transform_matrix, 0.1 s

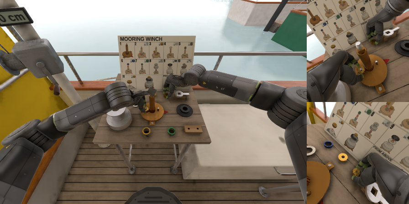R 635 -75 16, -9 24 -97, 94 35 0, 13, tips 15 26 125, 15 66 126, 6 43 74, -10 40 66, -21 39 60. L 515 45 38, 0 -26 -97, -100 -1 0, 16, tips 15 -26 124, 15 -68 126, 7 -45 63, -10 -43 56, -22 -41 51. Base. Head 0 38. Camera 157 0 470, 68 0 -74, 0 -100 0
right matrix: -0.337 0.937 -0.088 0.635 0.905 0.348 0.245 -0.075 0.260 0.003 -0.966 0.016; gripper: 0.013; thumb: 0.015 0.026 0.125; index: 0.015 0.066 0.126; middle: 0.006 0.043 0.074; ring: -0.010 0.040 0.066; little: -0.021 0.039 0.060
left matrix: 0.006 -1.000 -0.001 0.515 -0.966 -0.005 -0.257 0.045 0.257 0.003 -0.966 0.038; gripper: 0.016; thumb: 0.015 -0.026 0.124; index: 0.015 -0.068 0.126; middle: 0.007 -0.045 0.063; ring: -0.010 -0.043 0.056; little: -0.022 -0.041 0.051
base: 0.000 0.000 0.000
head: 0.002 0.671

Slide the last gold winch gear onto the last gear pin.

right matrix: -0.338 0.937 -0.087 0.633 0.905 0.349 0.245 -0.074 0.260 0.004 -0.966 0.027; gripper: 0.000; thumb: 0.017 0.048 0.118; index: 0.019 0.044 0.118; middle: 0.006 0.043 0.071; ring: -0.010 0.040 0.063; little: -0.021 0.039 0.057
left matrix: 0.006 -1.000 -0.004 0.512 -0.964 -0.005 -0.265 0.066 0.265 0.005 -0.964 0.069; gripper: 0.023; thumb: 0.015 -0.021 0.124; index: 0.015 -0.074 0.126; middle: 0.007 -0.044 0.069; ring: -0.010 -0.040 0.060; little: -0.022 -0.040 0.054
head: 0.005 0.672
